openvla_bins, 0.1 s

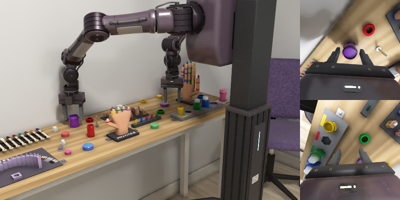R 114 2 1706, 2 95 31, -98 -4 17, 56. L -354 82 1549, 1 95 32, 99 3 -13, 63. Base. Camera 1364, -1 -95 -31

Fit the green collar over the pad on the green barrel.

119 131 127 127 95 117 130 128 128 128 128 128 128 146 128 128 128
